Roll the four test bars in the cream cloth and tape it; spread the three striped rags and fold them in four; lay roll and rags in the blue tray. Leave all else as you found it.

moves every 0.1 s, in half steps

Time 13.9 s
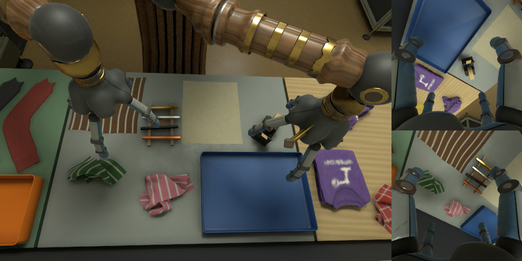C568 R456635313500600500599500484195t500390679i609500679m500609679r391500679e376571379 L579636300500600500401500516195t500610679i610500679m500390679r390500679e494570360

R500498502 L500498502
B499504502
B495513507
L503500503 B489526513
B484538519
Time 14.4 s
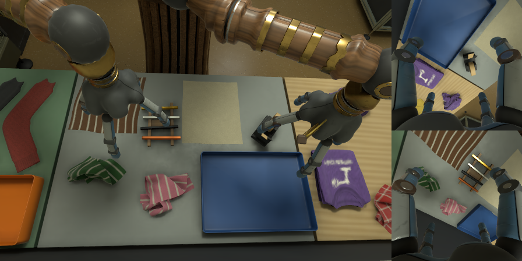C568 R463635313501600500599499486195t500390679i609500679m500609679r391500679e383571379 L586635303501600500401501514195t500610679i610500679m500390679r390500679e502570362

B480547523
B477552527
B476554528
B477553527
B479548524
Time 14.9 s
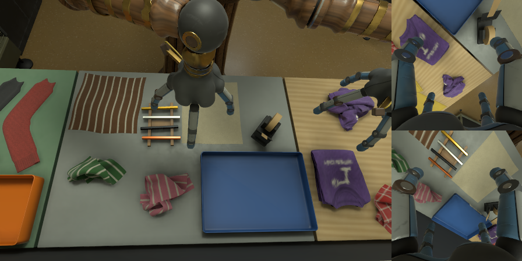C568 R509635321500600500600500496195t500390679i609500679m500609679r391500679e421571377 L632636323500600500400500504195t500610679i610500679m500390679r390500679e540570373

B483540521
B488529516
B493517510
hold
hold
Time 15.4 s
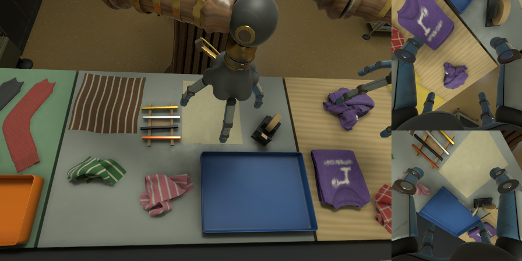C568 R530635326500600500600500501195t500390679i609500679m500609679r391500679e439571378 L653636334499600500400499499195t500610679i610500679m500390679r390500679e558570379

hold
hold
hold
hold
hold
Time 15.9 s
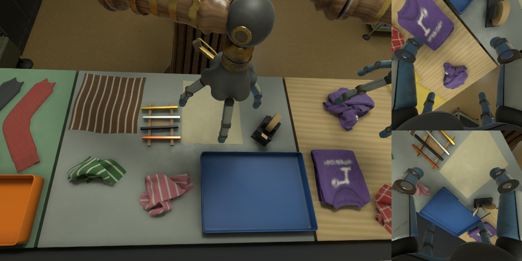C568 R529635326500600500600500501195t500390679i609500679m500609679r391500679e439571378 L652636334500600500400500499195t500610679i610500679m500390679r390500679e558570379

hold
hold
hold
hold
L501498503
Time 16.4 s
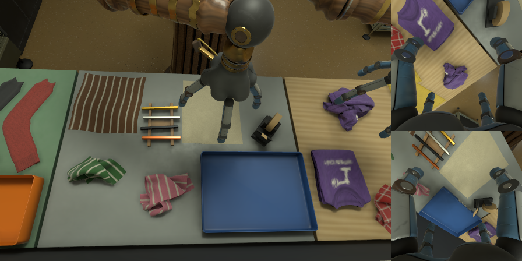C568 R529635326500600500600500501195t500390679i609500679m500609679r391500679e439571378 L652636333500600500400500499195t500610679i610500679m500390679r390500679e558570379

L505498504500498500500
L506496502501496498500e506504500
L506496500499496497500e507506505
L507496499500496496500e507506503
L509496499500494496500e509506504
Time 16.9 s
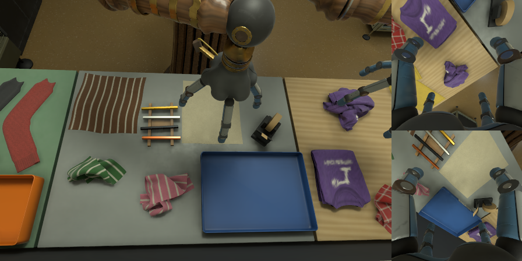C568 R529635326500600500600500501195t500390679i609500679m500609679r391500679e439571378 L654635333502600501400502495195t500610679i610500679m500390679r390500679e559571380

L511494500500492496500e511510505
L513494501500490496500e513510505
L513494499500490496500e513510505
L513494499500490494500e514512508
L513494499500488494500e515514511
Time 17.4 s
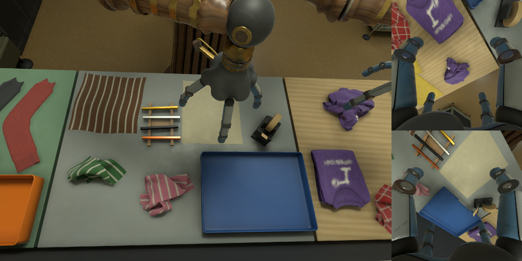C568 R529635326500600500600500501195t500390679i609500679m500609679r391500679e439571378 L658634332507600502401507486195t500610679i610500679m500390679r390500679e562575382

L516492498500488494500e515514511
L514492497499486491500e517514511
L514494497499486491500e516518513
L514494497499486491500e518518514
L514494497499484491500e519518517
